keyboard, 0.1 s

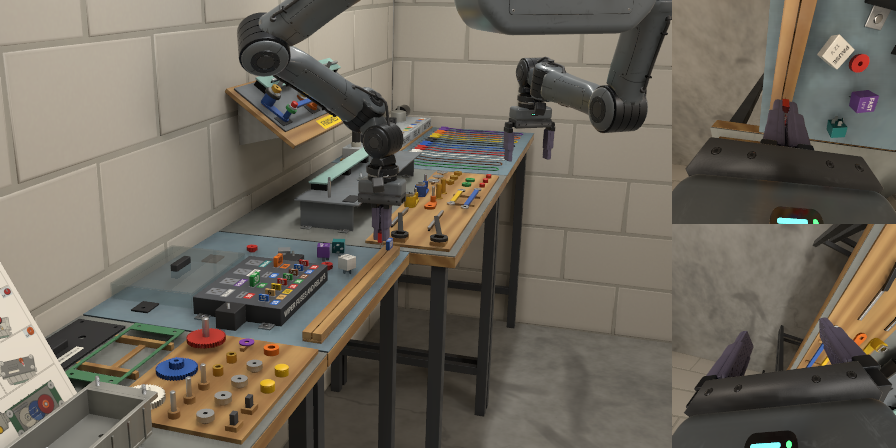R 486 435 2041, 0 100 0, -98 0 -21, 94. L 99 540 1711, 0 100 -1, -94 0 34, 8. Base. Camera 610, 0 29 96, 100 0 0

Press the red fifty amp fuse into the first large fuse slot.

L> a16 r6 s15 x8
